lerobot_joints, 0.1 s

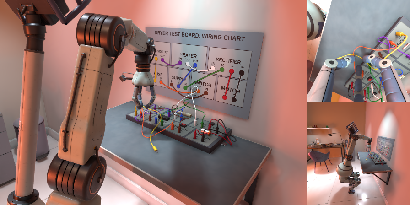R joints -25 0 95 -7 79 24, 395 146 139, -9 -6 -99, 99 4 -9, 22, tips 0 -19 146, 16 10 146, -17 9 146. Torso joints 19. Base. Camera -260 -480 505, 71 61 -36, 65 -76 1
{"j1.pos": -24.6, "j2.pos": -0.3, "j3.pos": 94.9, "j4.pos": -6.7, "j5.pos": 78.8, "j6.pos": 23.6, "grip.pos": 15, "thumb_x.pos": 0.0, "thumb_y.pos": -18.8, "thumb_z.pos": 146.5, "index_x.pos": 16.3, "index_y.pos": 9.6, "index_z.pos": 146.3, "middle_x.pos": -16.6, "middle_y.pos": 9.4, "middle_z.pos": 146.4, "t1.pos": 19.2, "forward.pos": 0.0, "left.pos": 0.0, "turn_left.pos": 0.0}

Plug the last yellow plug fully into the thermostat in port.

{"j1.pos": -20.6, "j2.pos": -4.3, "j3.pos": 102.2, "j4.pos": -8.2, "j5.pos": 76.9, "j6.pos": -1.1, "grip.pos": 15, "thumb_x.pos": 0.0, "thumb_y.pos": -18.6, "thumb_z.pos": 146.4, "index_x.pos": 16.1, "index_y.pos": 9.5, "index_z.pos": 146.2, "middle_x.pos": -16.5, "middle_y.pos": 9.3, "middle_z.pos": 146.4, "t1.pos": 19.2, "forward.pos": 0.0, "left.pos": 0.0, "turn_left.pos": 0.0}
